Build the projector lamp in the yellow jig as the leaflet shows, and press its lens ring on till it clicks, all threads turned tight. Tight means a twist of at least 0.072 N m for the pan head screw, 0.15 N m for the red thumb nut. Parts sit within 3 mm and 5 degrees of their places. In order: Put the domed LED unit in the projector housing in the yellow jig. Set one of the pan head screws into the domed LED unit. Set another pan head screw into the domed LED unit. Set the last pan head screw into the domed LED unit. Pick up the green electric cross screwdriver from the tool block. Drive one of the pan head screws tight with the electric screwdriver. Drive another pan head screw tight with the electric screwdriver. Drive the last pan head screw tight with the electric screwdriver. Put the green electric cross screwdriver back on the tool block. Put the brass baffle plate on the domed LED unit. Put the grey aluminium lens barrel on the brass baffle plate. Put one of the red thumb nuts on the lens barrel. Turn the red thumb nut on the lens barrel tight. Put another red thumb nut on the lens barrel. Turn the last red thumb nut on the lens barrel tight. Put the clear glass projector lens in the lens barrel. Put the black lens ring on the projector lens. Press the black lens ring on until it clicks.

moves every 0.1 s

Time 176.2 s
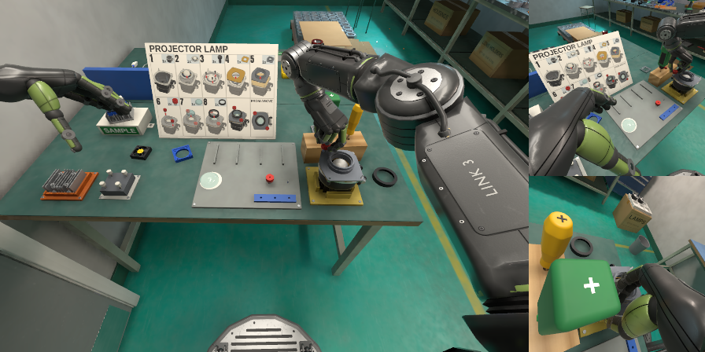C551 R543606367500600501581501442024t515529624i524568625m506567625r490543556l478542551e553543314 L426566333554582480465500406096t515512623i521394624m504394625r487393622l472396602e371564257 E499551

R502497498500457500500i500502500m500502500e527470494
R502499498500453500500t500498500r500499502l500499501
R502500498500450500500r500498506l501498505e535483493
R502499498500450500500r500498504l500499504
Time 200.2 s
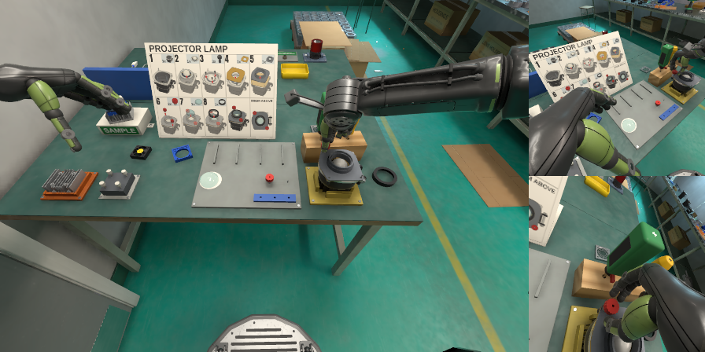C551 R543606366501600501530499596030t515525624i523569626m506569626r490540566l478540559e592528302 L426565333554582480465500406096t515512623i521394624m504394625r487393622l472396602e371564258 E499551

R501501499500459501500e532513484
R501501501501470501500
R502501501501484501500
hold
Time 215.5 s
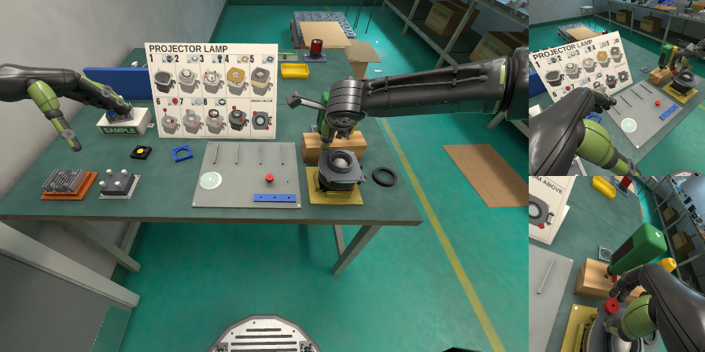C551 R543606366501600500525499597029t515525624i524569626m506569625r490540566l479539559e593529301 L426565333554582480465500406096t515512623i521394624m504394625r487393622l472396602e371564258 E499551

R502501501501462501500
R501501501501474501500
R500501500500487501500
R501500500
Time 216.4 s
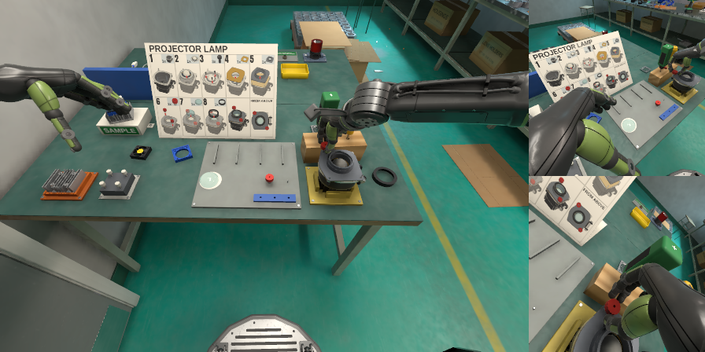C551 R543607366500600501492499600023t515528624i524565626m506566626r490540566l479539559e602532296 L425565333554582480465500406096t515512623i521394624m504394625r487393622l472396602e371564258 E499551

R501500499500506499500t500501500i499499500m500499500
R501500499500514500500t500507498i499496498m500497498r500500499l500500499
R501500498500521500500t501513496i499493497m500495497r500500497l500500497
R501500499500530500500t502516495i499491497m500493497l501500497e479496513
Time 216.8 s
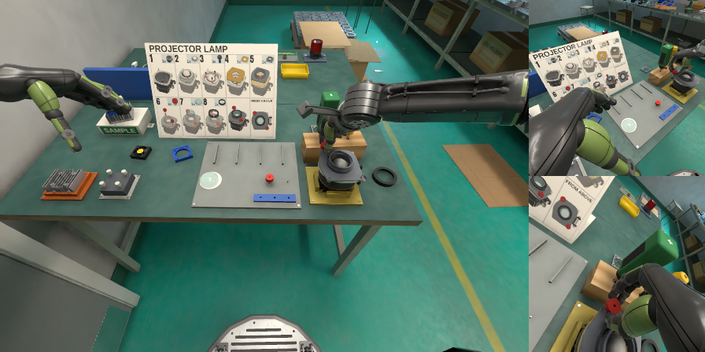C551 R543607366500600501511499599018t514531624i524564625m506564625r490540565l479539558e599532298 L425565333554582480465500406096t515512623i521394624m504394625r487393622l472396602e371564258 E499551

R501499500500538500500r500500497
R501498500500545500500t504515496i498491498m499492498r500500497l501501498
R500499500501549500500t506517495i498490498m499491497l501501498e460503520
R500499499501551500500t507519494i498490497m499489496r500500497l500500498
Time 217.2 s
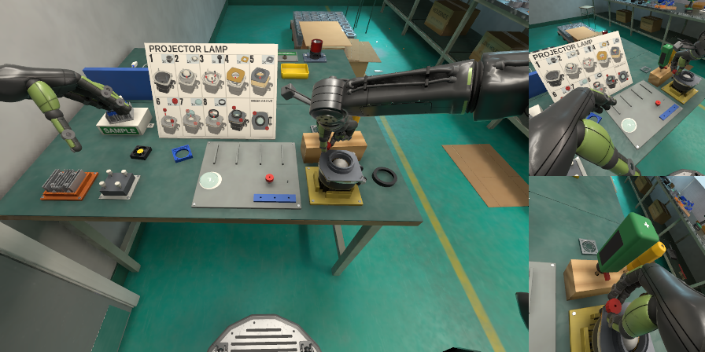C551 R543607366500600501568500573017t512532624i524562625m506564625r490540561l479540555e585532306 L426566333554582480465500406096t515512623i521394624m504394625r487393622l472396602e371564258 E499551

R500498499500550500500t507520493i498490497r500501497l500500498
R500499499500545500500l500500498e464512513
R500499499500539500500t508520493r500501498l500501498
R501498499500533500500
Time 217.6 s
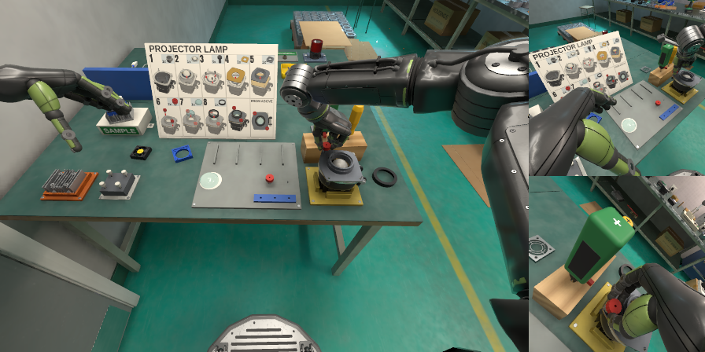C551 R543607366500600501599500516016t511532623i525562625m506564625r490541558l479540553e571537311 L426566333554582480465500406096t515512623i521394624m504394625r487393622l472396602e371564257 E499551

R501498498500526500500t510519493i497490496r500501498l500501499
R501499498500515500500
hold
Rt511520493r499501499l500501499
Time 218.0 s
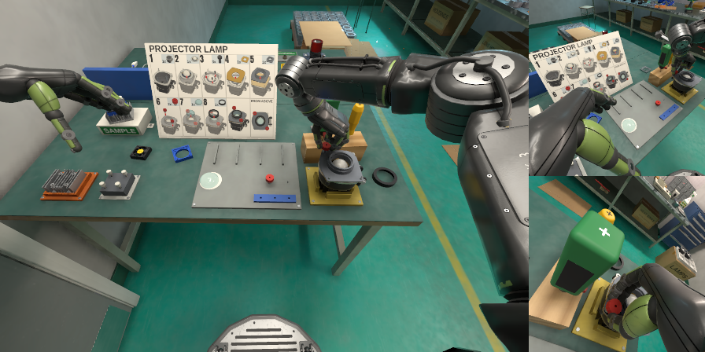C551 R543607366500600501600500491016t511532623i524562625m506564625r490542556l478541552e566540313 L426566333554582480465500406096t515512623i521394624m504394625r487393622l472396602e371564257 E499551

hold
R501499499500501500500
R501499499500508500500
R501499499500515500500
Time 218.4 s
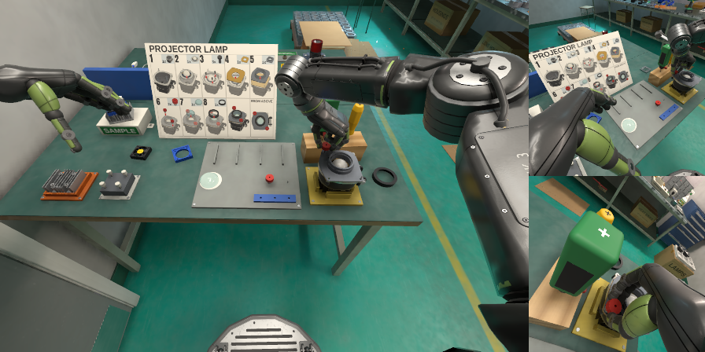C551 R543607366500600501599500486016t513532624i524562625m506564625r490542556l478542551e565541313 L426566333554582480465500406096t515512623i521394624m504394625r487393622l472396602e371564257 E499551

R501499499500517501500
R500499498500516501500
R501499498500510500500t511520493r500501500
hold
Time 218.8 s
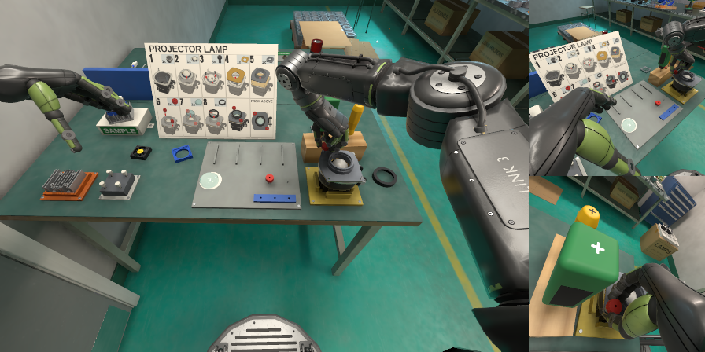C551 R543607366499600500594501466016t513532624i524562625m506564625r490543556l478542551e561544313 L426566333554582480465500406096t515512623i521394624m504394625r487393622l472396602e371564257 E499551

hold
Rt508515495i498492497m499491496
Rt503505499i499497499m500497499
Rt499499500i500501500m500501500
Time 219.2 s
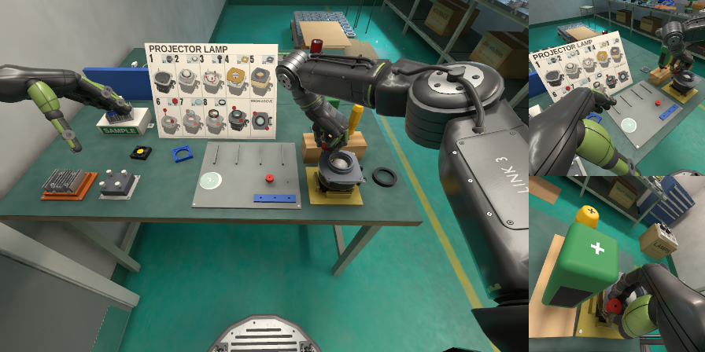C551 R543607366500600500594500466017t513531624i524562625m506564625r490543556l478542551e561544314 L426566333554582480465500406096t515512623i521394624m504394625r487393622l472396602e371564257 E499551

Rt500497500i500503500m500503500
Rt500495500i500505500m500505500
Rt502494500i500506500m500506500r500498503l500498504
Rm500503500r500499503l500499503
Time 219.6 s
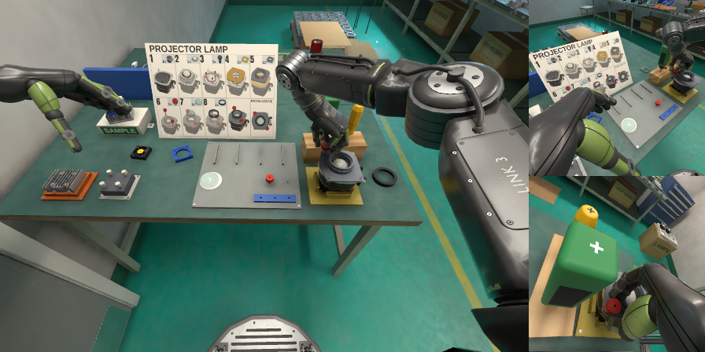C551 R543607366500600500594501466027t513526624i524568625m506569625r490543557l478541551e561544314 L426566333554582480465500406096t515512623i521394624m504394625r487393622l472396602e371564257 E499551

R501499499r500498506l501498506
Rl501500503
Rl500500503
Rr500500502l500500502
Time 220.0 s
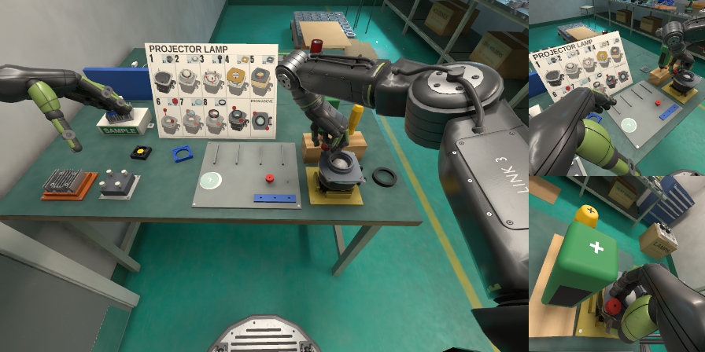C551 R543607366500600500594500466031t514524624i524570625m506570625r490541562l478540557e561544314 L426566333554582480465500406096t515512623i521394624m504394625r487393622l472396602e371564258 E499551

Rr500500502
Rm501500501r500500502
Rr500500503l501499502
R501498499t501505499i499497499m500498499r500500501l501499501
R501498499500498500500t502513498i499493499m499494498r500500498l501500498
R501497499501491500500t502519495i499491498m499491496e503491499
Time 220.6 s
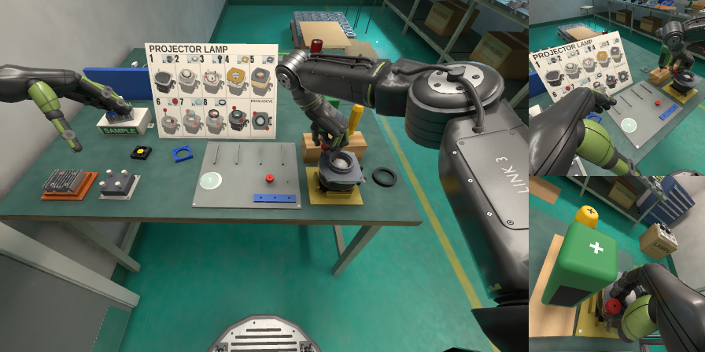C551 R543607366500600500594500467024t515528623i524567624m506567624r490541565l479539559e561544314 L426566333554582480465500406096t515512623i521394624m504394625r487393622l472396602e371564258 E499551

R502496499501482500500t500496501i500502501m500502501r500500501l500500501
R502495498500470500500t499491502i500504501l500500502
R502495498500460500500t499490502i500505501m501505502
R502498498500451501500t499496501i500502501m500502501
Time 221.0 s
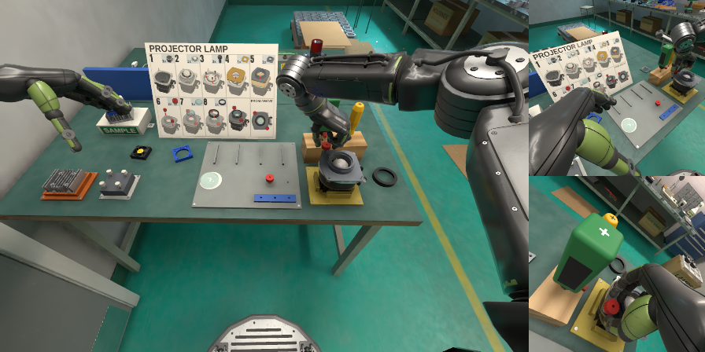C551 R543606366500600501600500508030t515524624i524569625m506569625r490540566l479539559e570537312 L426565333554582480465500406096t515512623i521394624m504394625r487393622l472396602e371564258 E499551

R501499499499446501500e538484487
R501500498499444500500t500501500i500499500
R501500498500443500500e542490481
R501500497500443500500
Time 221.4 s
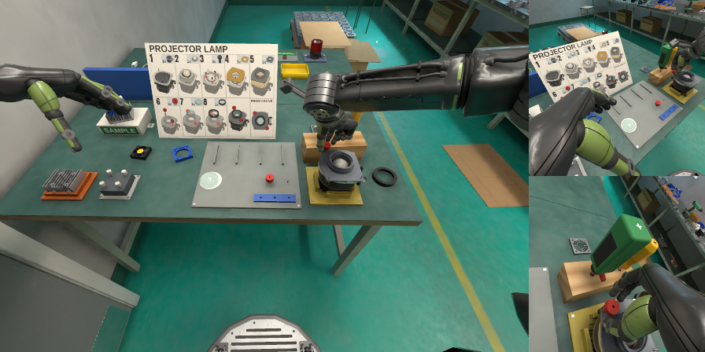C551 R543606366500600500562500579031t515524625i524569626m506570626r490541566l479539559e587531305 L426565333554582480465500406096t515512623i521394624m504394625r487393622l472396602e371564258 E499551

R501500498500445500500
R501502499500453500500e533506481
R501502500500464501500
R501501500500480501500
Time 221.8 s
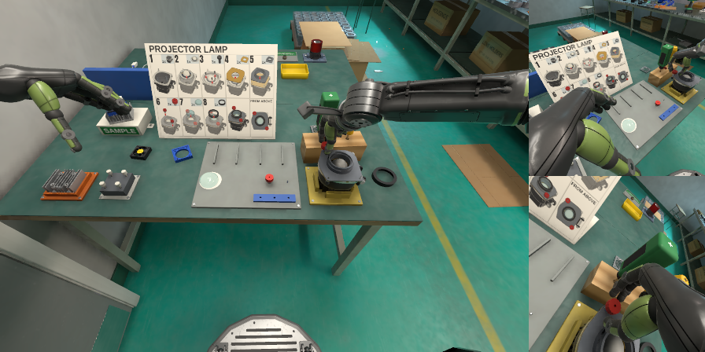C551 R543607366501600501497499600031t515524625i524569626m506570626r490541566l479539559e601533297 L425565333554582480465500406096t515512623i521394624m504394625r487393622l472396602e370564258 E499551

hold
hold
hold
R502499499t500506500i500494500m500494500
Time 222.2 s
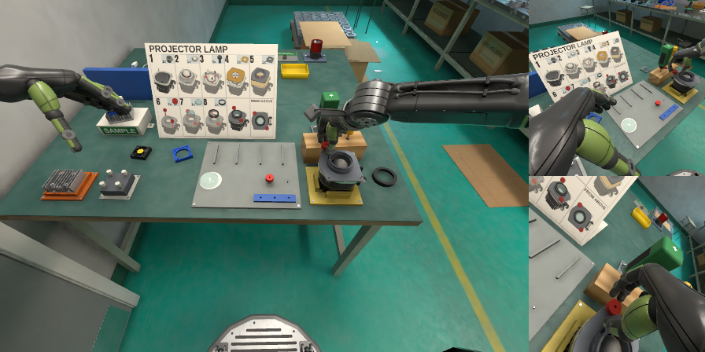C551 R543607366500600501491499600031t515524625i524569626m506570626r490541566l479539559e602533296 L425566333554582480465500406096t515512623i521394624m504394625r487393622l472396602e371564258 E499551

R503500500500501501500
R502500499500504500500t500506500i500494500m500494500
R501500499500507500500t500501499i500498499m500498499
R501500499500514500500t501508497i499495498m500495497r500500499l500500499e490496506
